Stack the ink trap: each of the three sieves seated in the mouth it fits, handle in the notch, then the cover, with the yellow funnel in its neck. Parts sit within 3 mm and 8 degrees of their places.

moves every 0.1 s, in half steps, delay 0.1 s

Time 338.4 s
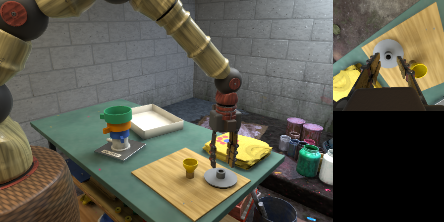C520 R545613440500600500403500476049e468475416

hold
R496496501
R494496501
hold
hold
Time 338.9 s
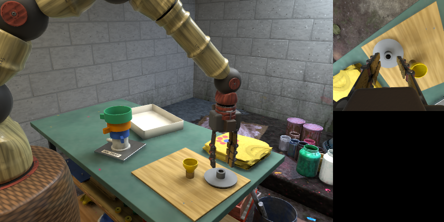C520 R544613440500600500403500476049e468475416

hold
R498506500
R500520500
R498536500
R498542500
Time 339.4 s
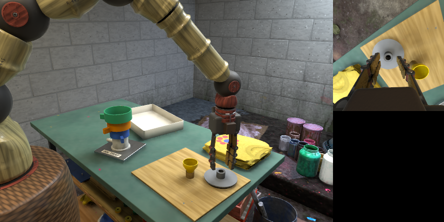C520 R545616440500600500403500476049e469476416

R496538500
R498524500
R498508500
hold
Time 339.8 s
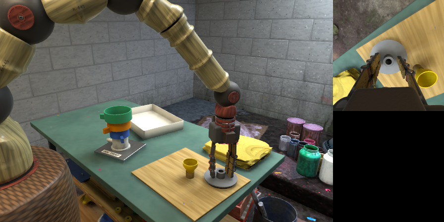C520 R545624440499600500403500476049e472481417

hold
R498496498500500500474
hold
hold
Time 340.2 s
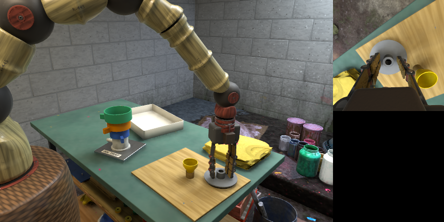C520 R545624440500600500403500476049e472481417

hold
hold
hold
hold
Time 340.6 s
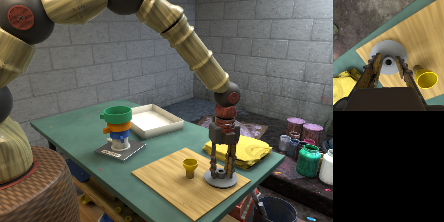C520 R545624440499600500403500476038e472482417

hold
hold
hold
R498496500500500498493
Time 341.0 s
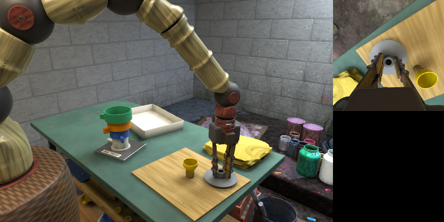C520 R545624440499600500403500476029e472482417

R498496500500500498504
hold
hold
hold
hold
